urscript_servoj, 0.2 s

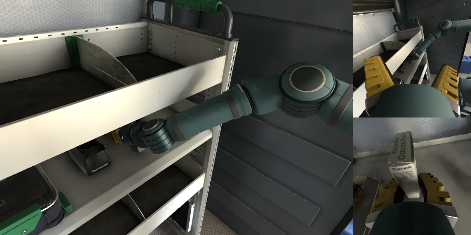R joints 1 79 32 65 34 -44 106, 826 28 844, 91 1 -41, 1 -100 0, 26. L joints 48 10 6 105 64 91 27, 458 356 1139, 45 -89 -7, -82 -38 -42, 87. Torso joints 30. Camera 322 316 1261, 57 -62 -54, -71 -70 5
servoj([0.0252, 1.3738, 0.5593, 1.1374, 0.5950, -0.7639, 1.8544]) # right
rq_move(180) # right
servoj([0.8312, 0.1826, 0.0994, 1.8362, 1.1151, 1.5930, 0.4765]) # left
rq_move(1) # left
set_torso([0.030])

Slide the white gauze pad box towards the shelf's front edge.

rq_move(204) # right
rq_move(0) # left
